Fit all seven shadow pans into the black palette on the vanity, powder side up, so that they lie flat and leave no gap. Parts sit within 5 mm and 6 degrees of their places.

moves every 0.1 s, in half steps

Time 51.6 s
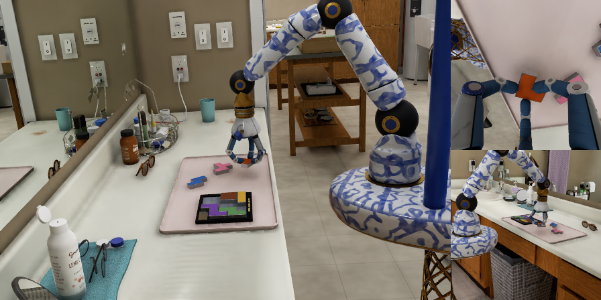C519 R510632606499600500426499567027t500478632i519511633m481510632e576523595

R464500447498426502500t500504497i492496495m507498496
R462500446500426502500
R462500444500426502500
R464500445500426502500t500504498
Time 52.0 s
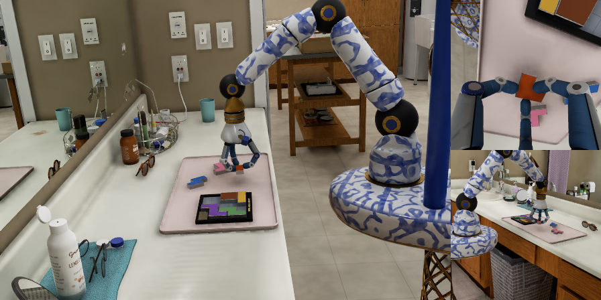C519 R502632594498600500401498517027t500478632i519511633m482510632e572526594

R464500447500426500500
R462500446500424500500
R462500446498424502500
R464502447498426502500
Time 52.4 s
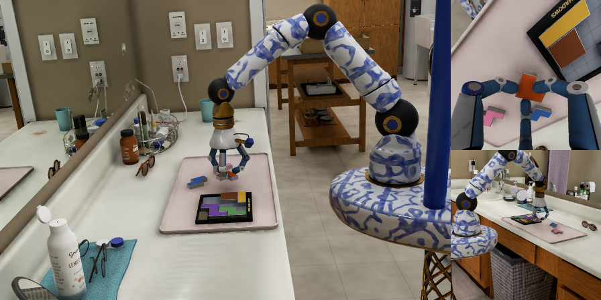C519 R495632582498600500408498461027t500478632i519511633m482510632e566530595

R464504447500426502500e466528505
R464506447502428502500e464530504
R467508449500432502500
R471508455500438502500
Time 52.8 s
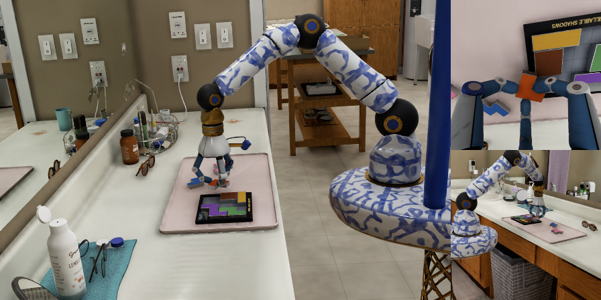C519 R487633570497600500442498419027t500478632i519511633m482510632e558536595

R474508460500446502500
R481508472500460500500
R488506479500474500500
R493502491500486502500t500503498i493496496m505499497
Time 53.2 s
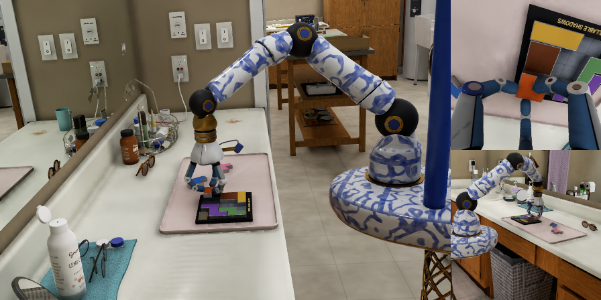C519 R483635564497600499470499405027t500478632i519511633m482510632e553541594

R498500496t500502499i494497497m504499498
R500500500
R500500500500500500500
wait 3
R500500500502500498500
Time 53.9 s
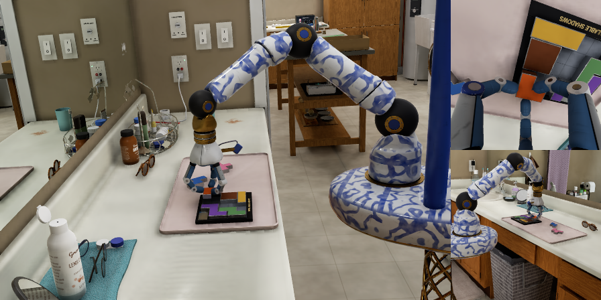C519 R482635563496600499472498404027t500478632i519511633m481510632e553541594

R498500500
R496502500500500496500
hold
R498504498
